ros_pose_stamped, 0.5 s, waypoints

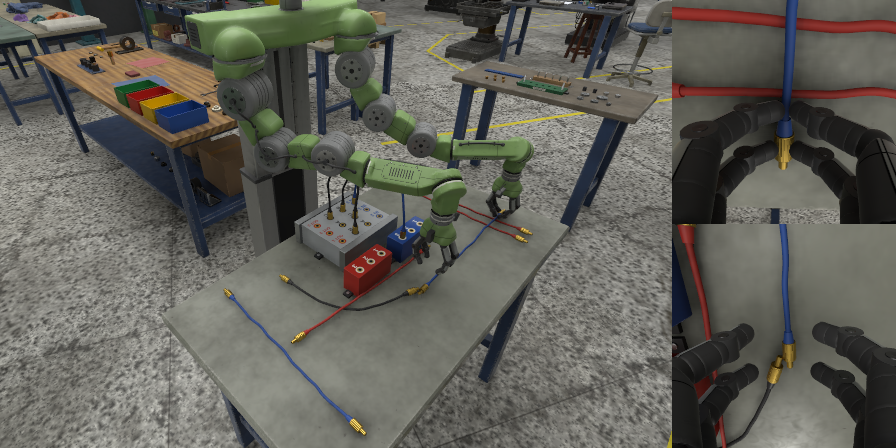R 574 62 85, 0 -1 -100, 99 11 0, 44, tips 19 -30 147, 18 30 147, -18 30 147, -18 -30 147. L 528 517 20, 0 2 -100, -99 -13 0, 2, tips 18 11 144, 18 -7 143, -18 -12 144, -18 13 144. Base. Camera 1033 -679 852, -61 51 -60, 64 76 -1
right_pose: {position: {x: 0.5740, y: 0.0619, z: 0.0851}, orientation: {x: 0.667, y: 0.745, z: -0.003, w: 0.006}}
right_gripper: {position: 0.0444}
right_thumb: {thumb_x: 0.0186, thumb_y: -0.0303, thumb_z: 0.1470}
right_index: {index_x: 0.0184, index_y: 0.0301, index_z: 0.1469}
right_middle: {middle_x: -0.0184, middle_y: 0.0303, middle_z: 0.1468}
right_ring: {ring_x: -0.0184, ring_y: -0.0302, ring_z: 0.1468}
left_pose: {position: {x: 0.5276, y: 0.5167, z: 0.0198}, orientation: {x: -0.750, y: 0.661, z: 0.007, w: 0.008}}
left_gripper: {position: 0.0024}
left_thumb: {thumb_x: 0.0184, thumb_y: 0.0110, thumb_z: 0.1440}
left_index: {index_x: 0.0184, index_y: -0.0074, index_z: 0.1428}
left_middle: {middle_x: -0.0184, middle_y: -0.0119, middle_z: 0.1437}
left_ring: {ring_x: -0.0184, ring_y: 0.0126, ring_z: 0.1439}
base: {forward: 0.0000, left: 0.0000, turn_left: 0.000}

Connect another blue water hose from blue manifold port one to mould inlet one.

right_pose: {position: {x: 0.5748, y: 0.0628, z: 0.0845}, orientation: {x: 0.667, y: 0.745, z: -0.003, w: 0.005}}
right_thumb: {thumb_x: 0.0186, thumb_y: -0.0305, thumb_z: 0.1471}
right_index: {index_x: 0.0184, index_y: 0.0305, index_z: 0.1469}
right_middle: {middle_x: -0.0184, middle_y: 0.0311, middle_z: 0.1467}
right_ring: {ring_x: -0.0184, ring_y: -0.0301, ring_z: 0.1468}
left_pose: {position: {x: 0.5272, y: 0.5091, z: 0.0102}, orientation: {x: -0.750, y: 0.661, z: 0.006, w: 0.005}}
left_gripper: {position: 0.0221}
left_thumb: {thumb_x: 0.0184, thumb_y: 0.0183, thumb_z: 0.1465}
left_index: {index_x: 0.0184, index_y: -0.0188, index_z: 0.1465}
left_middle: {middle_x: -0.0184, middle_y: -0.0194, middle_z: 0.1470}
left_ring: {ring_x: -0.0184, ring_y: 0.0193, ring_z: 0.1473}
base: {forward: -0.0001, left: 0.0000, turn_left: 0.000}
